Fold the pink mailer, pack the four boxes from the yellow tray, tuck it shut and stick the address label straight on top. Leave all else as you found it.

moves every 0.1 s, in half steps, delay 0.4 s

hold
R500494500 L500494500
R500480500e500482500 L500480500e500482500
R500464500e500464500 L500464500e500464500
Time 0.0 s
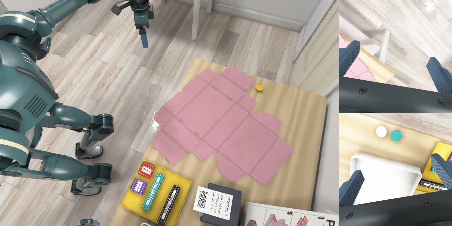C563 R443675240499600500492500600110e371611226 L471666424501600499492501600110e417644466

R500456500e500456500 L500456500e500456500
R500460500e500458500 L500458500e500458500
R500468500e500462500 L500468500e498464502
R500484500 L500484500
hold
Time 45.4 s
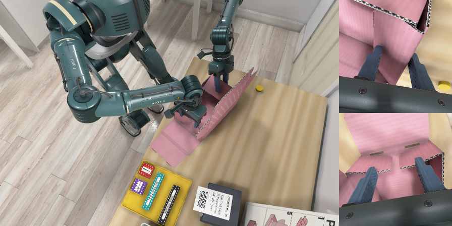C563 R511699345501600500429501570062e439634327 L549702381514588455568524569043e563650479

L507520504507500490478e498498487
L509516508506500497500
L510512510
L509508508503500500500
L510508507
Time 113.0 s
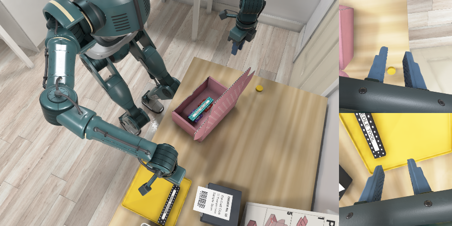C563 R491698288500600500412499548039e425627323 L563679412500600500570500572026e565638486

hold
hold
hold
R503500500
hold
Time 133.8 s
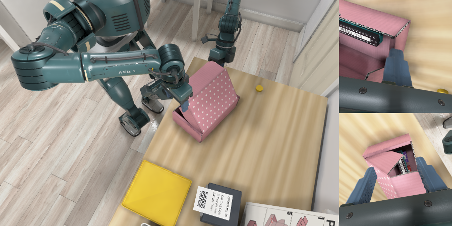C563 R500665347503600504434499575065e423599331 L544697391490590457573536558000e565636487

R558504526
R555518503
R548526488
R535524481
R522516485
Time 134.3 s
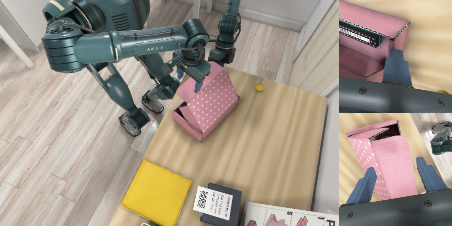C563 R511660361496600504430495571065e440595339 L544698391490589456573537558000e565637487

R511508491
hold
hold
R492524509e496498499
R482548519 Le500496494
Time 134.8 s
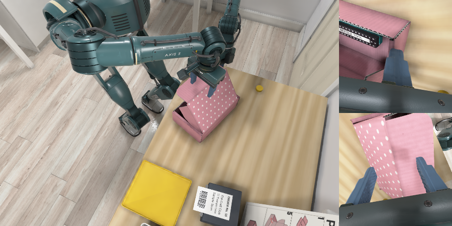C563 R521665358496600504430495571065e450600342 L544698391490589456573537558000e565637487

R476554522
R478548520
R482550519
R488548513499500499500
R496536504487500488500
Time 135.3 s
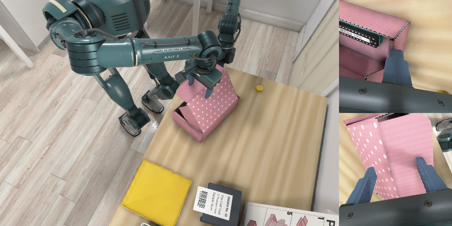C563 R519671361497600504430495571065e450600341 L544698391490589456573537558000e565636487

R504520496477500478500
R510512490478498479500
R511516488487498488500e500492508
R512520487494500494500e504500507
R514518486
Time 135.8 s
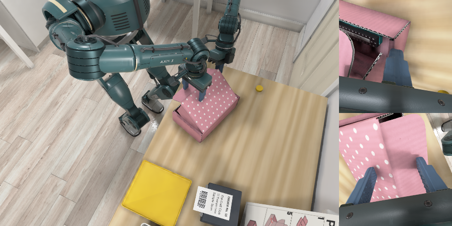C563 R515682364503600497430504571065e449603339 L544698391490589456573537558000e565636487

R512514487
R508516491
R507518493499500499500
R506520494497500497500
R501518499491500492500
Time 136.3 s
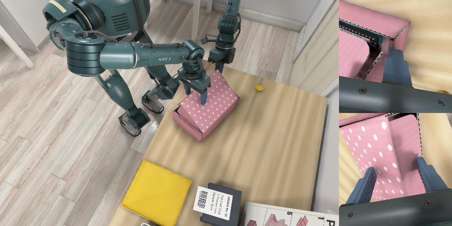C563 R518686361511599489431516570065e449601341 L544698391490589456573537558000e565637487

R497520503487500488497
R496520504484500485496
R493518510487500488500e503496503
R488514516504500504500e497520486
R482510519523500522500
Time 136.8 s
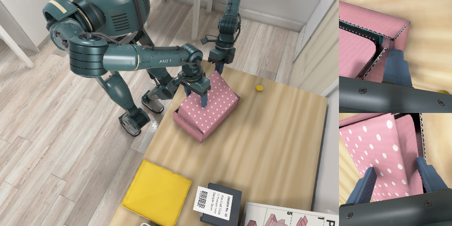C563 R519690361515598484431522569065e450602341 L544698390490589456573537558000e565637487

R485516516529500528500
R489522512527498526500
R493524507525498524503
R496522504520500519500
R499520501513500512500
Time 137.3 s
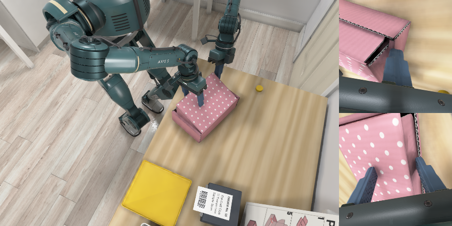C563 R516693363513598487431519570063e450604340 L544698391490589456573537558000e565636487

R500518500507500507500
L500512503
hold
hold
R499486501
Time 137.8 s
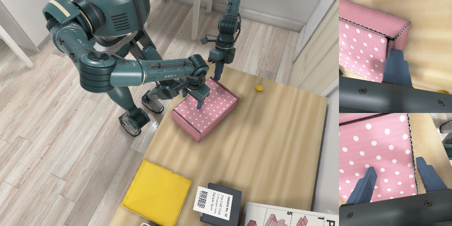C563 R515698365497600503430496571065e452613337 L544698391490589456573537558000e565636487

R499466501 L500510503
R499448496e487472502 L500494503
R495442485499498499500e479466499 L500478503
R491448452493494487500e452466484 L503468500
R486462417484488473463e424474469 L501468499501502499500
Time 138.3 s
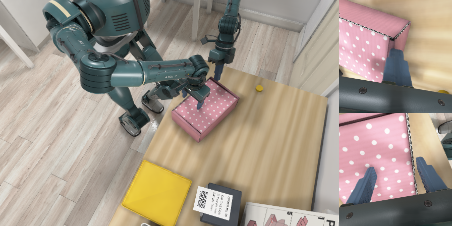C563 R514696365497600503430495571065e452613337 L544698391490589456573537558000e565636487

R484482396478484465500e407486464 L503466494501514496500
R484494390475482459500e402500464 L505462491501530493528
R484500390474482458500e397514465 L510462487503552486500
R484500393474482455500e392536465 L508464483505570480500
R484500393474482455500e388556470 L512468479505578477500
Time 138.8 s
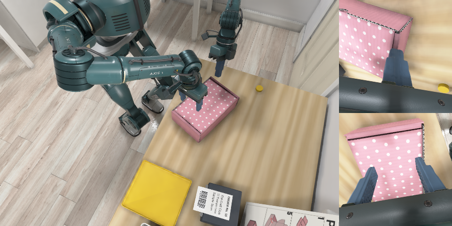C563 R512684352510599496426511566058e441606334 L544691391490590457574536557000e565634487

R484498393472482457500 L517472477504580479500
R484498393472482457500 L519476474504580479500e493486441
R482496394472480457500 L522480471505580477500e490482438
R480496394472480457500 L522482471505578477500e487484435
R480496394474482458500 L524484473504574479500e486486442
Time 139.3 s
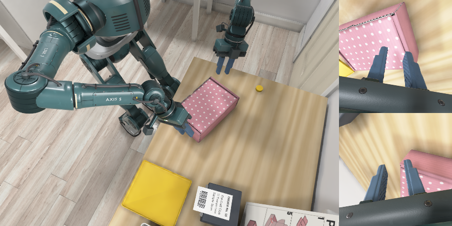C563 R508684322551583478430555546028e413612324 L546682386483593469598520507028e565629480

R480504397480486466500 L519488477502562483500
R483512403485490475500 L514490483501546487500
R496534424 L508496491501526493500
R509556447499498496500
R516558471
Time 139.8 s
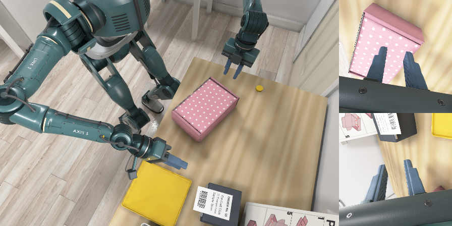C563 R503683294582551473453586518028e391626324 L552676379485598485581503441028e562626464

R514544486
R507524496
R503508500 L500500500
hold
hold
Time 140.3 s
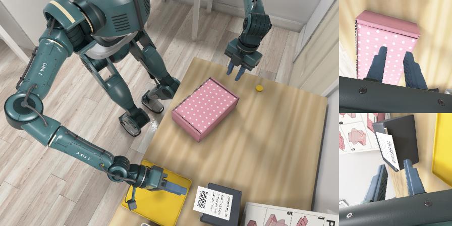C563 R504694278587542475459591512028e398632322 L554676377487598488570500429028e561625459

R529506490
R559510479
R563510480
R546504486500500500472
R524498492
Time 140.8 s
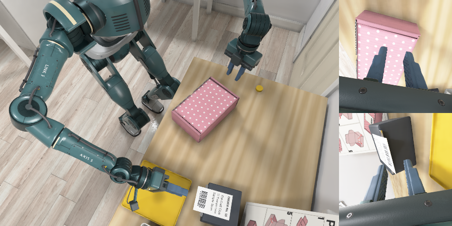C563 R505696278587542474460591512028e399635322 L553675377488598488570500429028e561625459

R508494497
R501490499
R500488500
R500490500
hold
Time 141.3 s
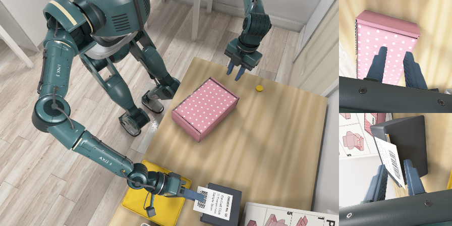C563 R517698274587542475460591512028e415636322 L554676377487598488570500429028e561625459

R500498500
hold
hold
hold
R494488503 L499500499500502500500
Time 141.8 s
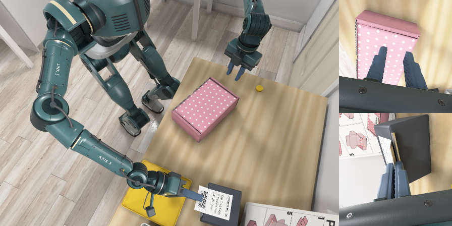C563 R517696274587542474459591512000e414634322 L553676377487598488570500429028e561625459

R487474504 L497500497500504500500
R477454506 L497500497500504500500
R476434508
R476416516
R476410527
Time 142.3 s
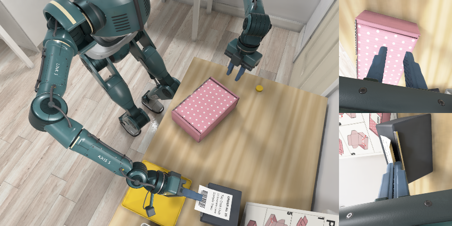C563 R517694274587542474460591512000e414634321 L553676377487598488570500428028e561625459

R483430556
R493460585500502500500
R500484595500508500500 L500500500
R500496589500514500500e456560499
R500500589500518500500e479550499
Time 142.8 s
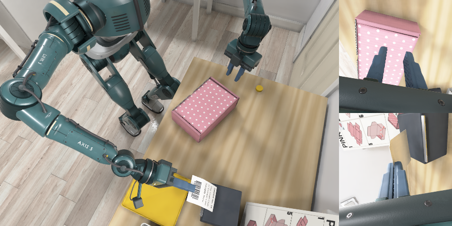C563 R510674279587542474460591512000e404619323 L553676377487598488569500427028e561625458

R502498596500520500500
R501500600500522500500
R501498603500524500500
R501500603500524500500
R501500603500524500500
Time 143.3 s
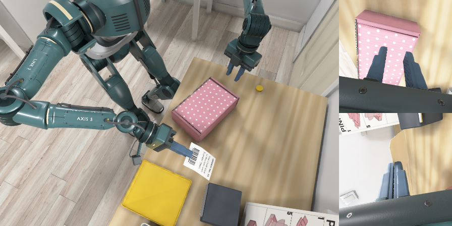C563 R510671304583542465461591517000e391628324 L553676377487598488569500427028e561625459

R502502605500522500500e607502495
R503502603500522500500
R515506600500524500500e649510518
R533510596501524501500e666510538
R547510584500518500500e647506549
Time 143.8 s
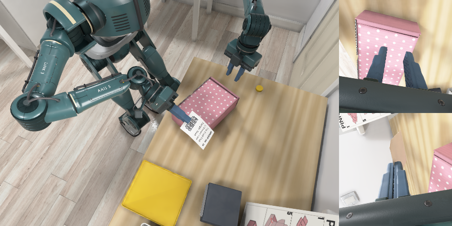C563 R509670333574542447466591525000e404632322 L553676377487598488569500427028e561625459

R552508570499510501500e611512549
R546508550e577516544
R536508535e547510529
R523504519
R509502508
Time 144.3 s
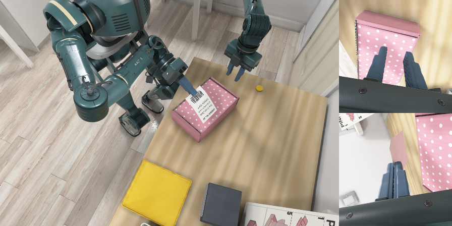C563 R517672358563542435471591530000e442634328 L553676377487598488569500427028e561625459

R501500501
hold
hold
hold
R503512503
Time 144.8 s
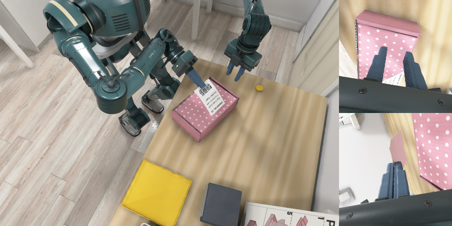C563 R524673364562542434471591530000e455637336 L553676377487598488569500427028e561625459

R507524507
R507536507
R507542504
R503536503
R500526503 L497502497
R494526506 L484512485
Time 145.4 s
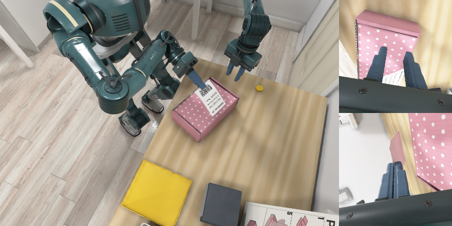C563 R525676365562542434471591530000e455638336 L553676377487598488569500427028e561625459

R489532512 L467526468
R488536513e506520508 L451538453
R489536512e506516508 L441544443
R493532507 L437548442
R496528504 L440550445
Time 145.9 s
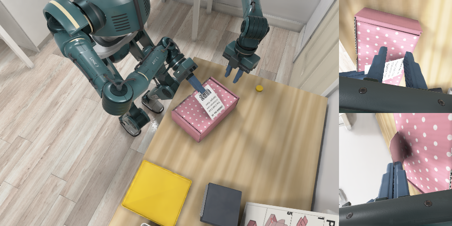C563 R525685366562542434471591530000e457644338 L551677375487598488569500427028e560626457

R497522503 L457556458499500499500e474524455
R499512501 L475556476e484520473
R500506500 L490544490
R500502500500500500512 L497528497
R499496501 L500516500
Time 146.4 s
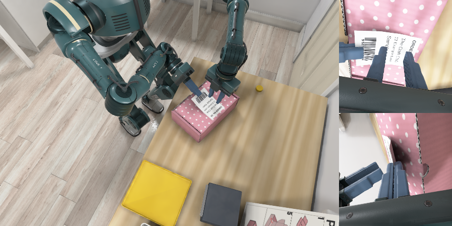C563 R522694369562542434471591530000e458649340 L535690360487599489569501427028e553631442

R497490503
hold
R494494506
R493494507
R488490513
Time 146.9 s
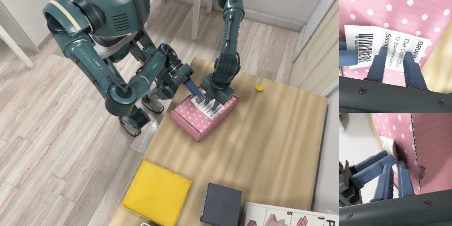C563 R522695368562542434471591530012e458650340 L533697358488599488569500427027e551635438

R479486522
R472482526
R466474518e504490501
R465468499500500500528 L501510501
R468470470 L501500501
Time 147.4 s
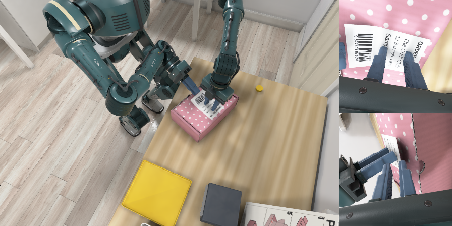C563 R520692371562542434471591530012e458649340 L533697358488599488569499427027e551635439

R473476447 L499488504
R475476431 L485476519
R473474421 L471474530
R471476414e404460452 L470500532
R473482413e402460461 L476524525
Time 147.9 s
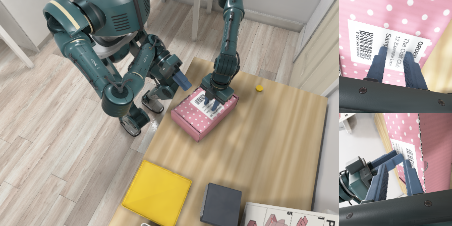C563 R511685370563542434471591530030e456646338 L533697358488599488569500427028e551635439

R474486414e398466468 L488528516
R476488416e399476478 L496520507
R480492425e411484486 L499512501
R485494441e432484493
R491498466e463490498
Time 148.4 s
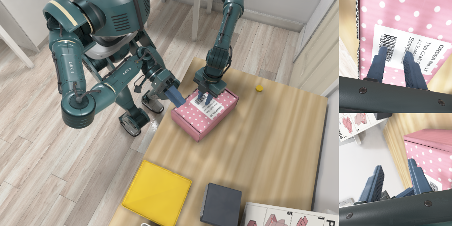C563 R504679348563542434471591530040e433637325 L527697365488598488569500427028e554634443

Re489500500
R501500499
hold
hold
hold
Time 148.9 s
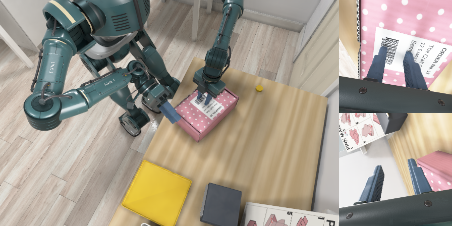C563 R499677334563542434471591530040e412632321 L527698365488598487569499428028e554634444

L500494503
L504474507
L513450515
L522436526501500501522e515462531
L533440543
L542450560
L548460571
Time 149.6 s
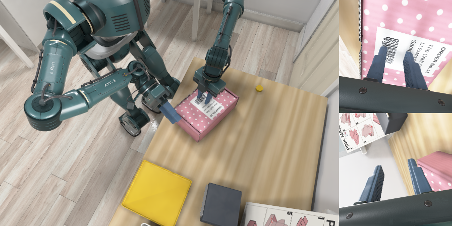C563 R500677334562542434471591531040e412632321 L527695366488599488569500427028e555634444

L551468574
L550474573
L547474570e514488575
L539478557e508486561
L528484543
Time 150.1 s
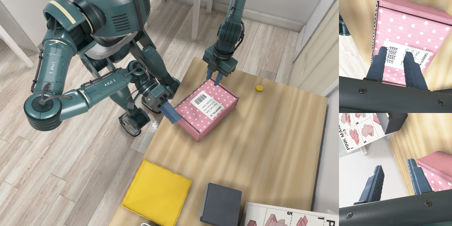C563 R500677334563542434471591531040e412632321 L537681379487598488569500427032e561626459

L515492522
hold
L501500499500500500500
hold
L500502500
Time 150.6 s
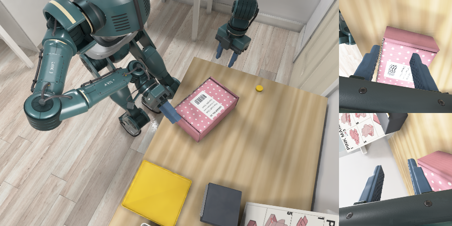C563 R500677334563542434471591531040e412632321 L548675396488599488569500427050e564624477

hold
hold
hold
hold
hold
hold
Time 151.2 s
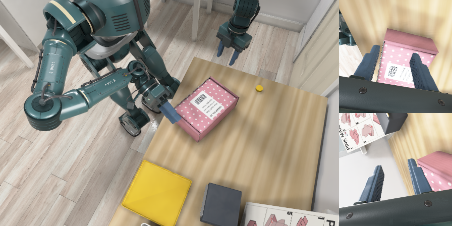C563 R500677334562542434471591531040e412632321 L549674396487599488569500427050e564624478

hold
hold
hold
hold
hold
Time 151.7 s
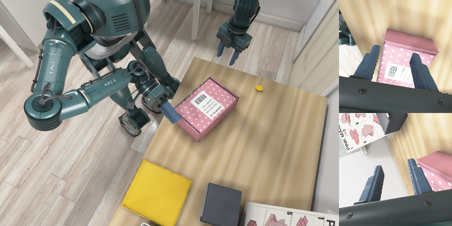C563 R500677334563542434471591531040e412632321 L549674396487599488569500427050e564624477

hold
hold
hold
hold
hold
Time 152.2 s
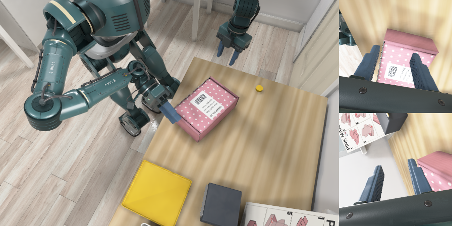C563 R500677334563542434471591531040e412632321 L549674396487599488569500427050e564624477

done
